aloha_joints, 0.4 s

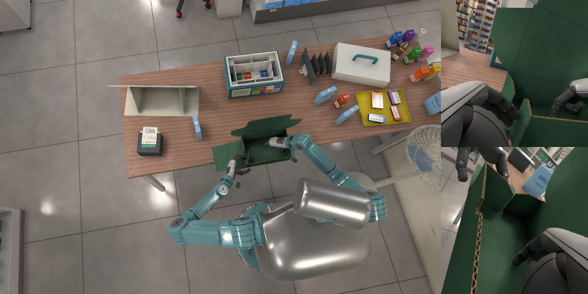R joints 28 14 -35 99 35 -71 -18, 461 -39 796, 1 1 -100, 56 83 2, 49, tips 15 1 124, 15 86 125, 6 44 72. L joints 21 59 -65 113 122 14 -9, 396 125 819, 12 -86 -49, -99 -11 -4, 51, tips 15 -14 124, 21 -80 126, 4 -80 125. Torso joints 303. Base. Camera 71 331 2278, 29 -6 -96, -19 -98 0
[0.374, 1.022, -1.139, 1.966, 2.132, 0.245, -0.152, 0.53, 0.015, -0.014, 0.124, 0.021, -0.080, 0.126, 0.004, -0.080, 0.125, 0.487, 0.240, -0.613, 1.724, 0.617, -1.241, -0.321, 0.51, 0.015, 0.001, 0.124, 0.015, 0.086, 0.125, 0.006, 0.044, 0.072, 0.303, 0.000, 0.000, 0.000]

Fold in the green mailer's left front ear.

[0.382, 1.004, -1.132, 1.948, 2.113, 0.202, -0.150, 0.30, 0.015, -0.026, 0.125, 0.021, -0.068, 0.126, 0.004, -0.068, 0.125, 0.473, 0.239, -0.620, 1.681, 0.610, -1.209, -0.339, 0.47, 0.015, 0.005, 0.125, 0.015, 0.088, 0.126, 0.006, 0.044, 0.072, 0.302, 0.000, 0.000, 0.000]
